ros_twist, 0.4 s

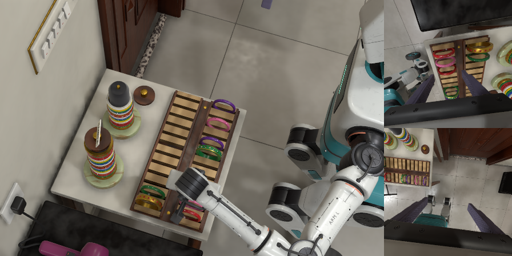R 408 -109 397, 0 0 -100, 0 -100 0, 128. L 431 391 99, 2 -33 -94, 100 3 1, 87. Base. Camera 337 941 1531, 10 -45 -89, -94 -33 6

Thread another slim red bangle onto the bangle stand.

right_twist: {linear: {x: 0.000, y: 0.000, z: 0.000}, angular: {x: 0.00, y: 0.00, z: 0.00}}
right_gripper: {position: 0.128}
left_twist: {linear: {x: -0.002, y: 0.003, z: -0.003}, angular: {x: -0.01, y: 0.00, z: 0.02}}
left_gripper: {position: 0.087}
cmd_vel: {linear: {x: 0.000, y: 0.000}, angular: {z: 0.000}}
